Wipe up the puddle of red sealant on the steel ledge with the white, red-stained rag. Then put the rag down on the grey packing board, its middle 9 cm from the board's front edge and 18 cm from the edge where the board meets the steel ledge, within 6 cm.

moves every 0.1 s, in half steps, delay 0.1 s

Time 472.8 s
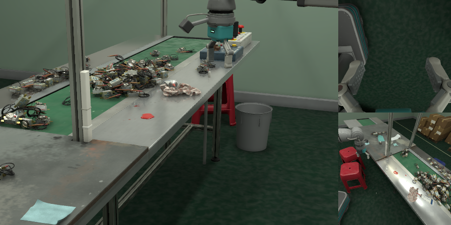C518 R530567540500600500456500590070e551518526

hold
R498500511500504500500
R495500530500510500500
R490500556500520500500
R485500581500532500500
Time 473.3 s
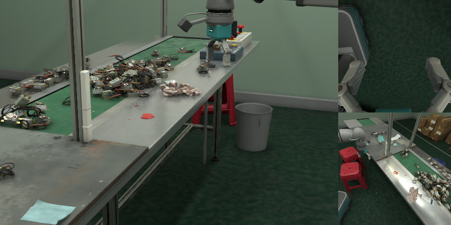C518 R529567545500600500461500592070e550518529

R482500597500538500500
R482500602500538500500
R484500601500538500500
R484500601502538499500
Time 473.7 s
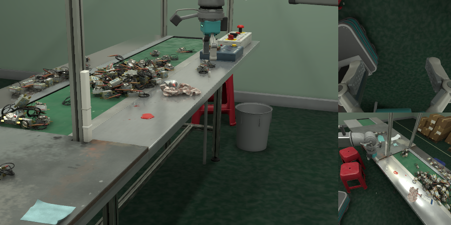C518 R526567566500600500489500599070e546518547

R483500599502536499500
R481500600500536500500
R482500602500538500500
R483500599500538500500
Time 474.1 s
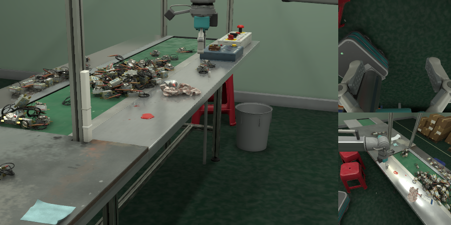C518 R522567588500600500517500599070e541518568

R483500599502538499500
R483500599502538499500
R484500601500538500500
R483500599500536500500
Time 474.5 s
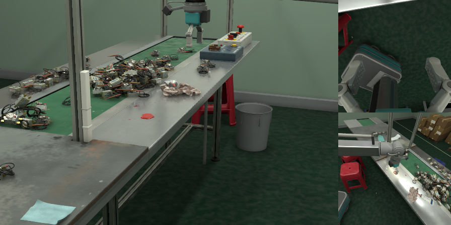C518 R518567611500600500545500589070e535518589

R481500600502536499500
R481500600503538501500
R483500599501538502500
R483500599500538500500
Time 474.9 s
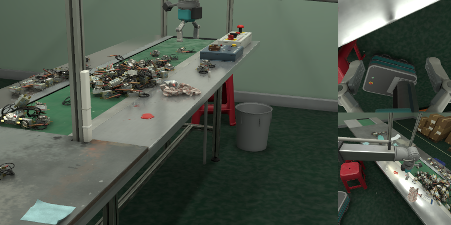C518 R514567636500600500571500570070e530518616

R481500600500538500500
R483500599500536500500
R488500584500530500500
R489500560502522499500
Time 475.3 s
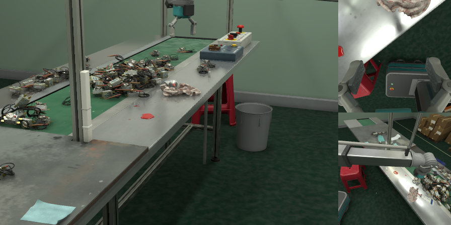C518 R510567657500600499587500549070e525518636

R493500533502514499500
R498500511
R501500502
hold
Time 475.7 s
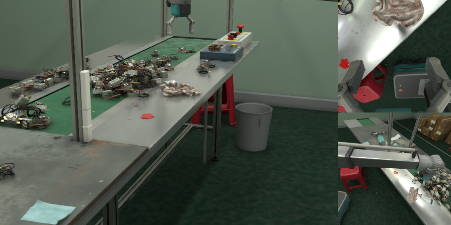C518 R509567661501600500590500543070e524518640

hold
R500504500
R500512500e500514500
R500526500e500526500
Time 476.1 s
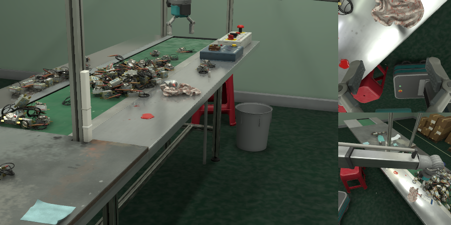C518 R509567661500600500590499543070e524518640

R500538500e500538500
R500550500e500542500
R500556500e500544500
R500556500e500544500
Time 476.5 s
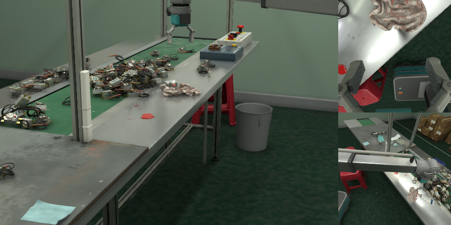C518 R509576661500600500590499543070e524526640

R500556500e500544500
R500558500e500544500
R500556500e500544500
R500556500e500544500
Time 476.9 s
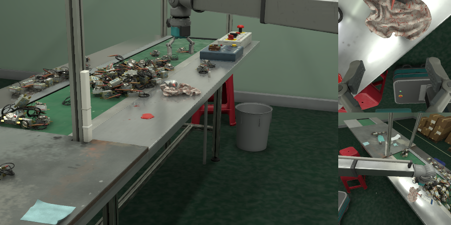C518 R509586661500600500590499543070e524536640

R500556500e500544500
R500554500e500544500
R500556500e500544500
R500556500e500544500
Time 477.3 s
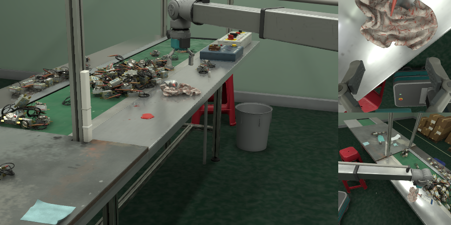C518 R509596661500600500590499543070e524546640

R499550498e500544500
R499538498e500538500
R500520500e500520500
hold
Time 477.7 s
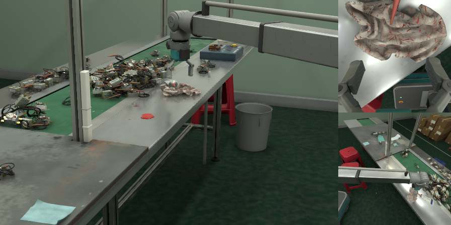C518 R509605661500600500590499543070e524556640

hold
hold
hold
R500502500
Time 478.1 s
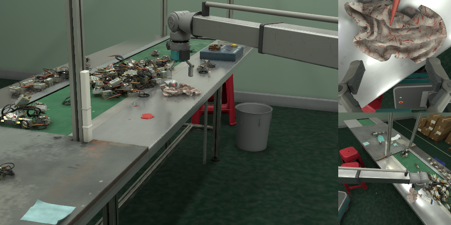C518 R509605661500600500590499543070e524556640

R500512500e500512500
R500528500e500528500
R500542500e500540500
R500548500e500544500
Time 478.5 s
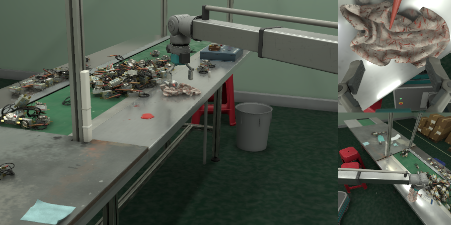C518 R509610661500600500590499543070e524561640

R500542500e500542500
R500530500e500530500
hold
hold
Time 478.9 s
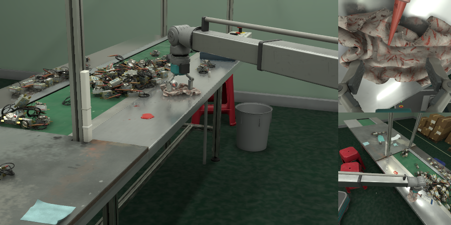C518 R509617661500600500590499543070e524568640

hold
hold
R500500500500500500460
R500500500500500500460
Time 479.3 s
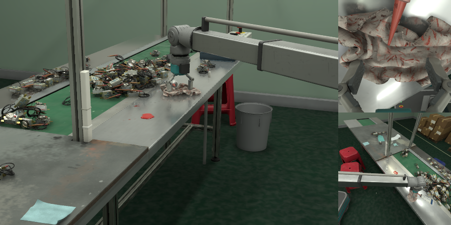C518 R509617661500600500590499543070e524568640

R500500500500500500460
R500500500500500500460
R500500500500500500490
R500500500500500500490
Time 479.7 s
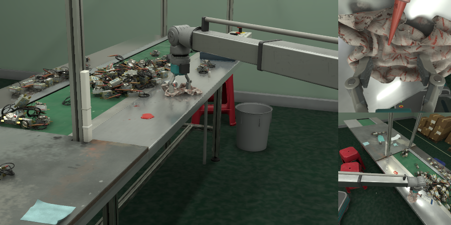C518 R509617661500600500590499543048e524568640

R500500500500500500490
R500500500500500500490
R500500500500500500490
R500500500500500500490
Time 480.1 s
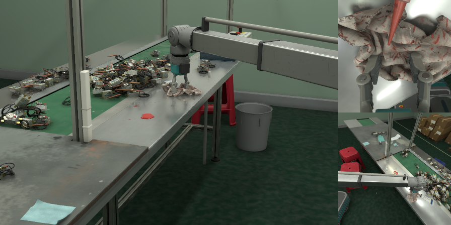C518 R509617661500600500590500543035e524568640

R500500500500500500490
R500500500500500500490
R500500500500500500490
R500500500500500500490
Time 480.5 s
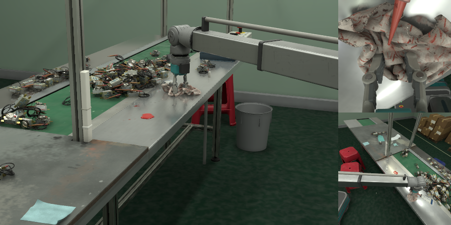C518 R509616661500600500590500543022e524568640

R500500500500500500490
R500500500500500500493
R500500500500500500494
hold
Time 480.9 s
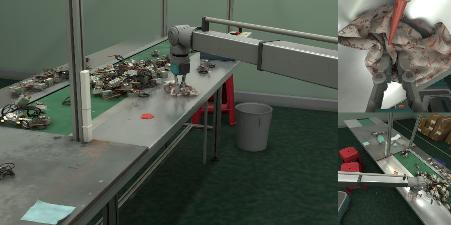C518 R509616661500600500590500543004e524568640

hold
hold
hold
hold
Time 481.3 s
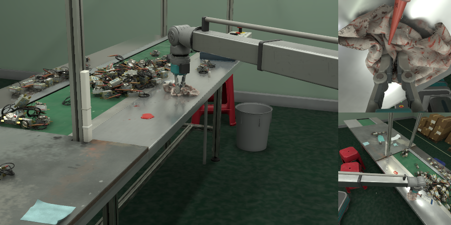C518 R509616661500600500590500543004e524568640

hold
hold
hold
hold
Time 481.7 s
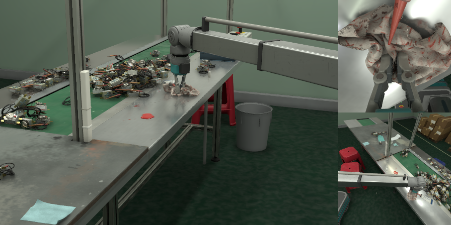C518 R509616661500600500590500543004e524568640

hold
hold
hold
hold
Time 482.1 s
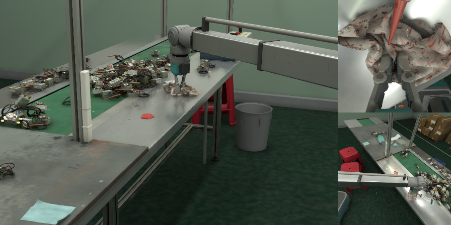C518 R509616661500600500590500543004e524568640

hold
hold
hold
hold
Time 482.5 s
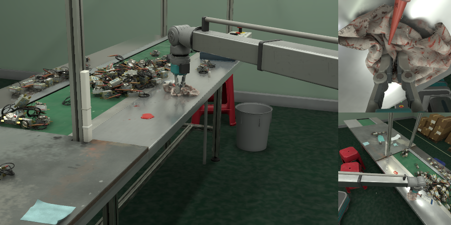C518 R509616661500600500590500543004e524568640

hold
hold
hold
hold
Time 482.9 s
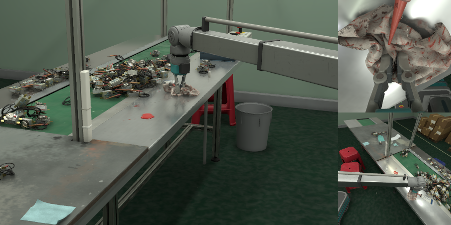C518 R509616661500600500590500543004e524568640

hold
hold
hold
hold
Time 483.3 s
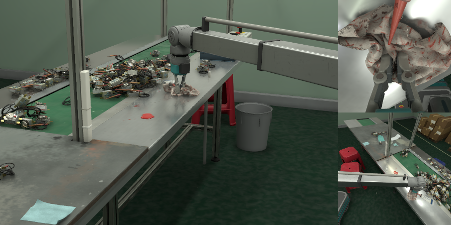C518 R509616661500600500590500543004e524568640

hold
hold
hold
hold
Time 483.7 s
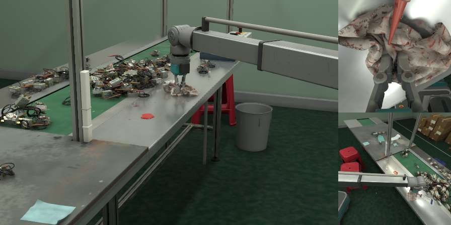C518 R509616661500600500590500543004e524568640

hold
hold
hold
hold
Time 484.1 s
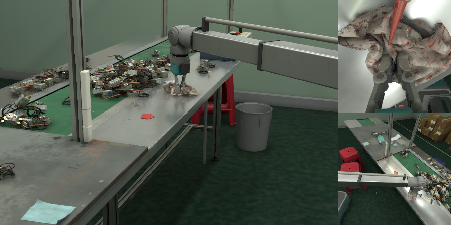C518 R509616661500600500590500543004e524568640

hold
hold
hold
R500494500e500494500
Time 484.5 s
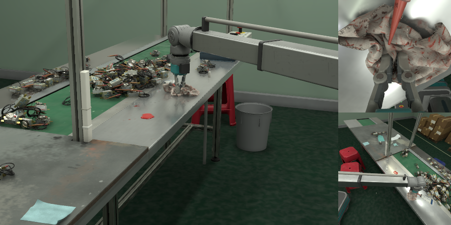C518 R509616661500600500590500543004e524568640

R500480500e500480500
R500462500e500466500
R500450500e500456500
R500442500e500456500
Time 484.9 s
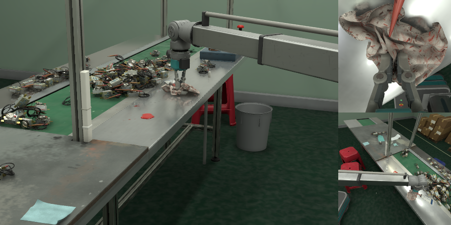C518 R509611661500600500590500544004e524564640

R500442500e500456500
R500444500e500456500
R500448500e500456500
R500460500e500460500
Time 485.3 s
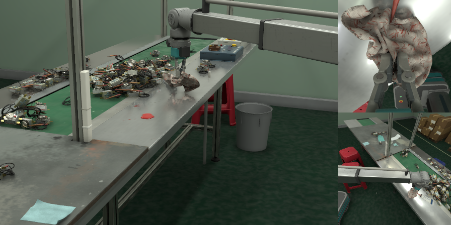C518 R509601661500600500590500544004e524553640

R500478500e500478500
hold
hold
hold
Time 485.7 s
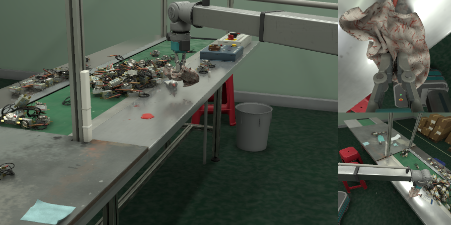C518 R509597661500600500590500544004e524548640

hold
hold
hold
hold
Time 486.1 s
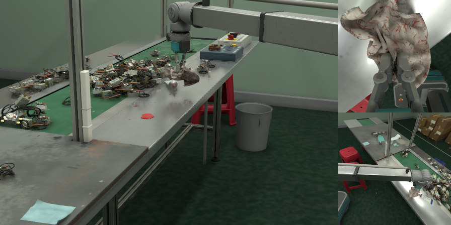C518 R509597661500600500590500544004e524548640

hold
hold
hold
hold
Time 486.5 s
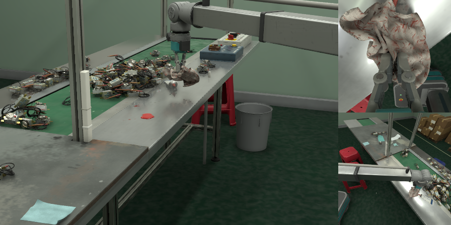C518 R509597661500600500590500544004e524548640

hold
hold
R494500485
R486500465
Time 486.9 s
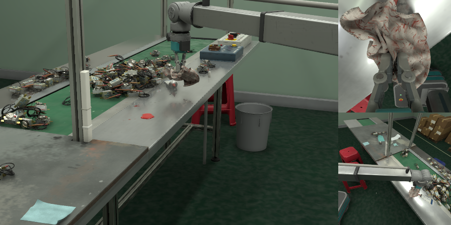C518 R509597660500600500590500544004e524548639

R472500434
R462500409
R458500398
R458500398
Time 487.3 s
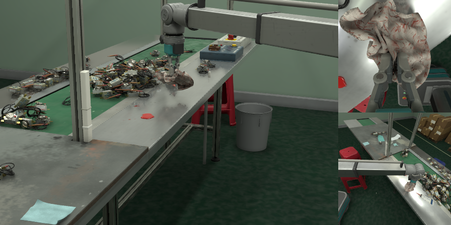C518 R503597645500600500590500543004e520548628

R456500399
R456500399
R459500400
R459500400
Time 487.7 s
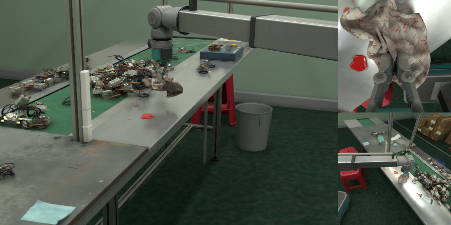C518 R493597622500600500590500543004e512548607

R458500398
R460500402
R470500428
R481500456
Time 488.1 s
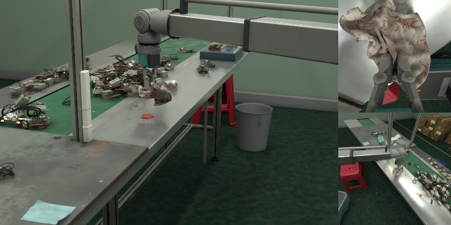C518 R484597601500600500590500544004e504548586

R490500480
hold
hold
hold
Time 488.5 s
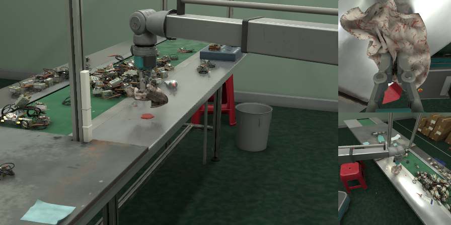C518 R482597597500600500590500543004e502548581

hold
hold
R500506500e500506500
R500520500e500520500
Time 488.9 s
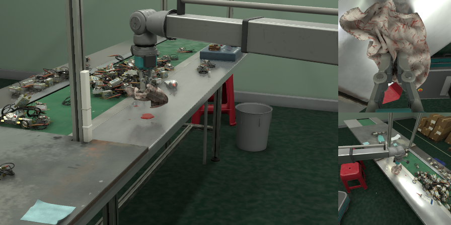C518 R482597597500600500590500544004e502548581

R500536500e500534500
R500548500e500542500
R500556500e500544500
R500556500e500544500
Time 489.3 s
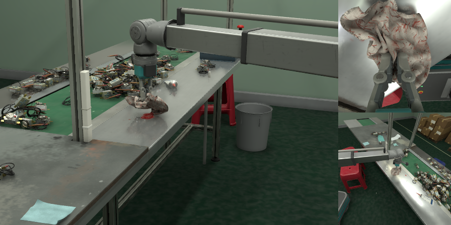C518 R482605597500600500590500544004e502555581

R500556500e500544500
R500552500e500544500
R500540500e500540500
R500522500
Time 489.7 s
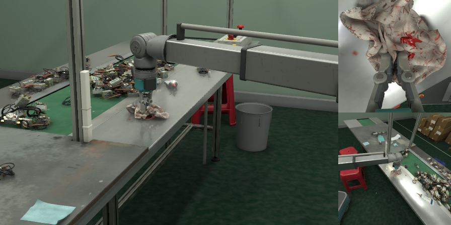C518 R482615597500600500590500544004e502565581

hold
hold
hold
hold
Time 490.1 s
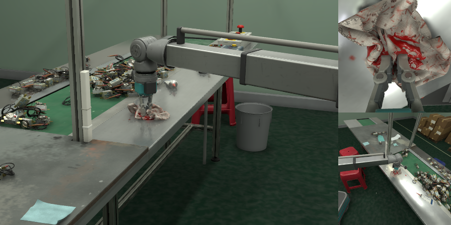C518 R483617597500600500590500544004e502568581

R490500497
R484500498
R487500505
R498500516
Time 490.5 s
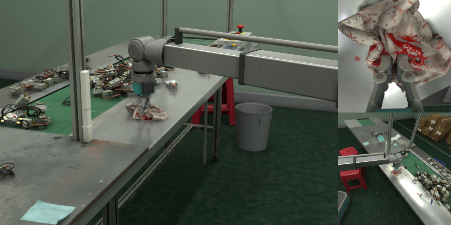C518 R481617597500600500590500544004e501568581

R508500520
R517500515
R521500505
R521500494
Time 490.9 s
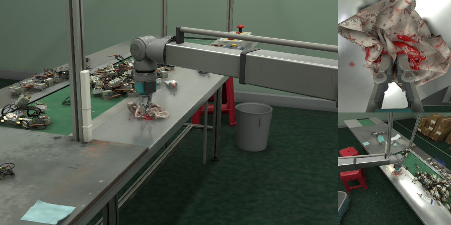C518 R483617600500600500590500543004e503568584

R514500482
R507500474
R494500472
R482500477
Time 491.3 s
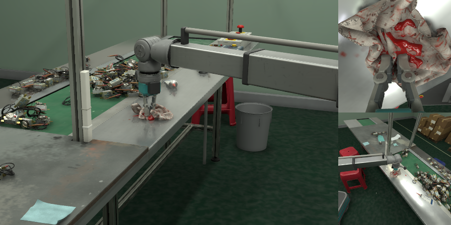C518 R485617595500600500590500543004e504568579

R476500488
R472500500
R475500514
R484500526
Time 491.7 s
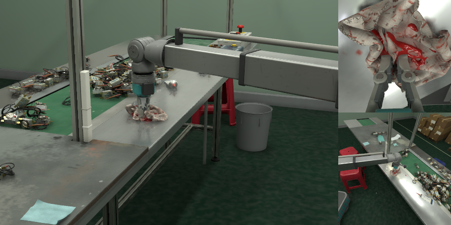C518 R480617594500600500590500543004e501568578

R499500530
R512500530
R523500521
R529500508
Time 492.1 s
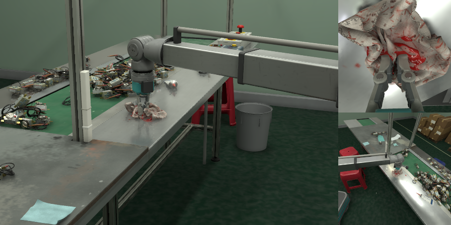C518 R481617600500600500590500543004e500568584

R527500492
R520500479
R508500471
R494500468
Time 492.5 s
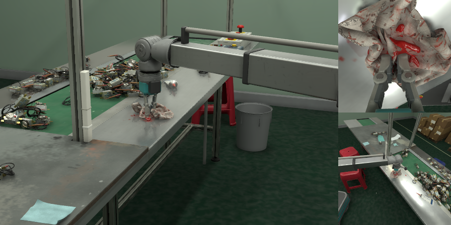C518 R486617598500600500590500543004e505568582

R481500473
R474500482
R471500498
R473500513
